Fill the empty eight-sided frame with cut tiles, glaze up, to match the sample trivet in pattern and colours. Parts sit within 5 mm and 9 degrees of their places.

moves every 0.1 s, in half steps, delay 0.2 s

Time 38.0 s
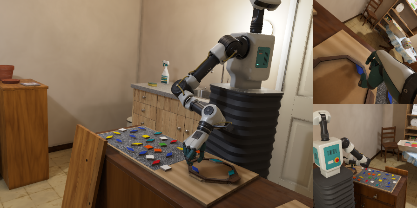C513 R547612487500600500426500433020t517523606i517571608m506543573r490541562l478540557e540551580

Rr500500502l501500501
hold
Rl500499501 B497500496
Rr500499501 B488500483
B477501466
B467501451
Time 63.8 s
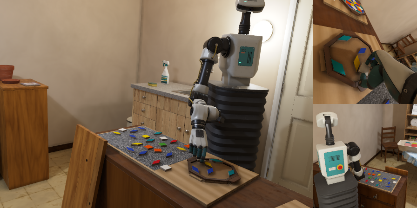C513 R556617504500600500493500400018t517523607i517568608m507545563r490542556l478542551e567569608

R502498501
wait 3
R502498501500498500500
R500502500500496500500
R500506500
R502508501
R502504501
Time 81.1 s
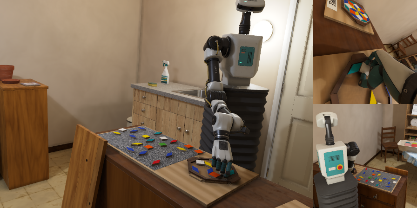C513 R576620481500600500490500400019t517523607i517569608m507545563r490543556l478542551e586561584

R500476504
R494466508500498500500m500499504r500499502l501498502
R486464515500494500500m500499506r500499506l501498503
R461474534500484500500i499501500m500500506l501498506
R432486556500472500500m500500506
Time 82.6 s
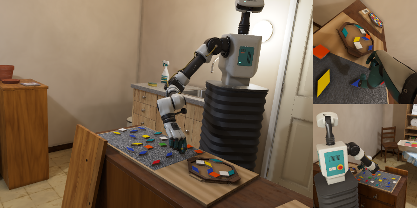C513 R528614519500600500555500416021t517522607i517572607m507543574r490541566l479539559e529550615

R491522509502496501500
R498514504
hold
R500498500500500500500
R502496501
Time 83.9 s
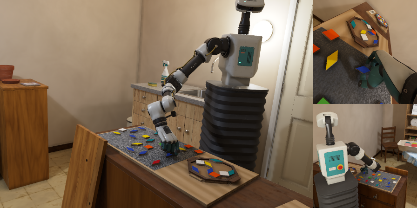C513 R524620523500600500560500420021t517522607i517572607m507543574r490541566l479539559e529550615

hold
R502504501t500505500i500496501
R502512501
Ri500495500
Ri501495500
Rt500501500i501495500
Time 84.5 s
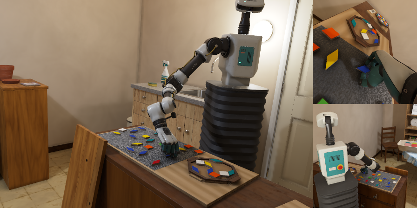C513 R524622523500600500560500420015t517526607i517568608m507543574r490541566l479539559e530551614

Rt501502500i501495500
Rt500503500i500495500
Rt500500499i500499499
Rt500502498i500497498m500500499r500500499l500500499
Rt500505497i501495497m500500497r500500497l501500497
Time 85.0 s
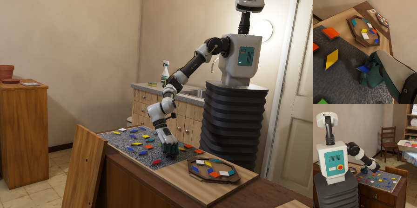C513 R524622523500600500560500420011t517527607i518563608m507543574r490541566l479539559e530551614

hold
R502494501t500506498i501493497m500500497r500500497l501501497
R503482499m500500497r500500497l501501498
R504468500m500500497l500500498
R510454498500498500500m500500497r500500497l500500498
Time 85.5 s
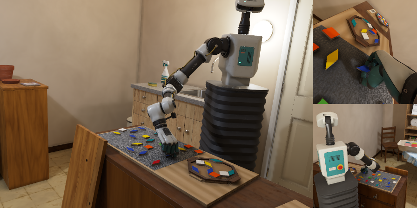C513 R524621523500600500560500420010t517529607i518563608m507543569r490541562l479540555e529550614

R521450493500492500500
R552464481500480500500m500500497r500501497l500501498
R582482469500468500500
R615494457500456500500
R636496447500448500500m500501498r500501498l500501499
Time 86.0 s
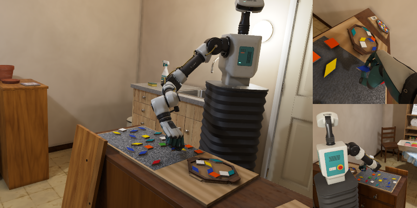C513 R533613519500600500570500429010t517529607i518564608m507543565r490541558l479540552e531551611

R644496444500446500500
R646496445502444501500
R634496451502448501500
R621496455500454500500
R598500464500462500500
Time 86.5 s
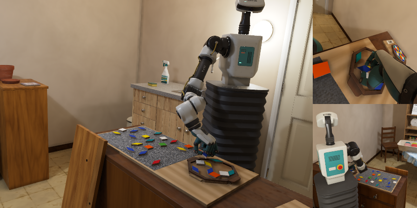C513 R569613505500600500595500469010t517529607i518564608m507544563r490542556l478541551e560558587

R575506475500470500500
R547512486500480500500
R529514492500490500500
R513510497500496500500
R504506500
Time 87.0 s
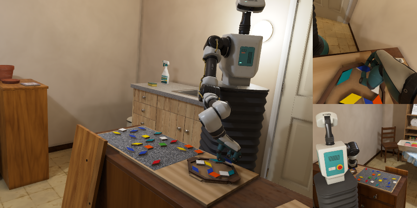C513 R586616498500600501600500493010t517529607i518564608m507544563r490542556l478541551e575552573

hold
hold
hold
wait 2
R503500504497498501500
R502502505
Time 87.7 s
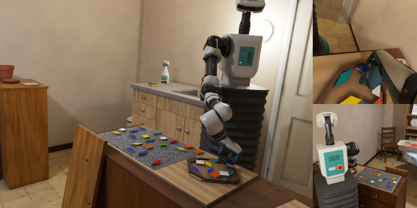C513 R586617498500600501600500493010t517529607i518564608m507544563r490542556l478541551e576551572

R502506505500498500500
R501506503
R502504501
hold
hold
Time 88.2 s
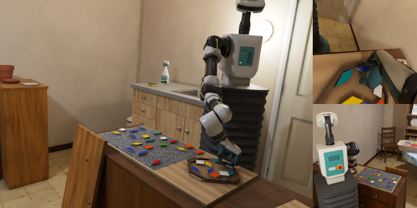C513 R586619498500600500600500494010t517529607i518564608m507544563r490542556l478541551e576551571

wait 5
R503498504t500502499i501496499
Rt501500500i500499500
R501498503t500498500i500502500
R501496503t499495501i499504500
R501488503t499493500i499507499m500499503r500499502l500499502
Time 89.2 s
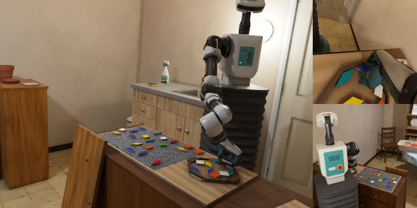C513 R587619499500600500600500494011t518528607i518564608m507544563r490542556l478541551e576551572

R501478503t499496499i499506499m500500506l500499504
R495470506500502500500i500503500m500500506r500499506l500499503
R485468513500504500500m500500506r500499504l501498503
R460476522500510500500m499500505l501498503
R433488536500516500500r500500502l501499503
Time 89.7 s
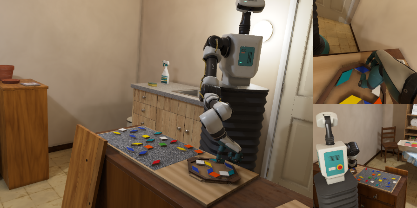C513 R585614499500600500600500493020t517522606i517571608m507544570r490540561l478540555e574553574

R407496548500520500500m500500502r500500502
R392496556500524500500r500500502l500500502
R383496560500528500500m500500501r500500502
R380498561500528500500r500500502
R382498562500526500500l500501501
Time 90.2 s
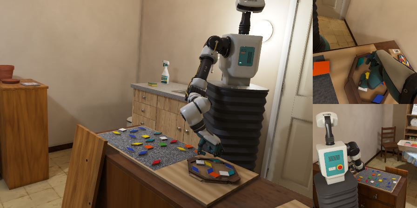C513 R561613512500600500597500474020t516522606i517571608m506544574r490540564l479538559e553558592

R383496560500526500500
R380496561500528500500
R383496560500528500500
R383496560500528500500
R383498560500528500500
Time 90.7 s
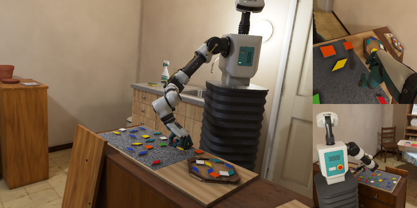C513 R529613527500600500587500451020t516522606i517571608m506544574r490540566l478539560e527547611

R383498560500526500500
R386496559500526500500
R393496554500524500500
R404498548500522500500
R424506540500518500500
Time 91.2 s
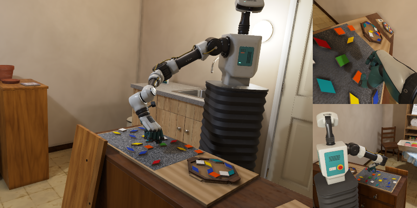C513 R499613543500600500573500432020t516522606i517571608m506544574r490540566l479539560e512529620

R442514531500514500500
R463522520500510500500
R481526511
R496522504
R503512504
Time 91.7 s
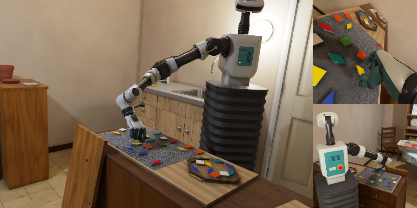C513 R484618550501600500565499424020t516522606i517571608m506544574r490540566l479539560e513531617

R504502502501500503500
hold
hold
R504496502
hold
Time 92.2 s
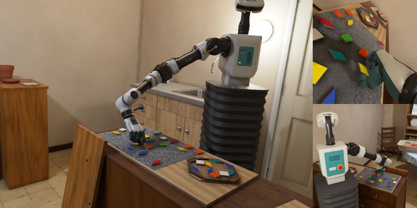C513 R484620550500600500565500424020t516522606i517571608m506544574r490540566l479539560e515532616

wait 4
R504494500
hold
R504494500
hold
hold
hold
R504504502t501505500i501495500
R503510504
R504508502i500495500
